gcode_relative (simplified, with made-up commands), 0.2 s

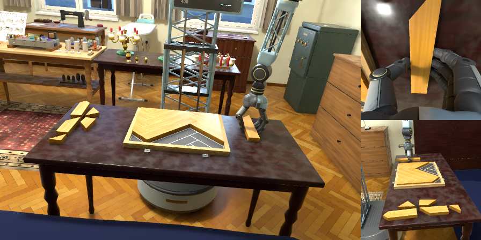R 431 323 24, 0 0 -100, 0 100 0, 47, tips 0 -36 176, 30 34 178, 0 34 178, -30 34 178. Camera 1653 -26 612, -90 0 -43, -4 100 8

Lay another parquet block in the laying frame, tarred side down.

G91 G1 X0.3 Y-0.7 Z8.2 A0.0 B0.0 C0.0 S31.5
M100 (index) 0.0 -1.3 -0.4
M100 (middle) 0.0 -2.1 -0.4
M100 (ring) 0.0 -2.1 -0.4
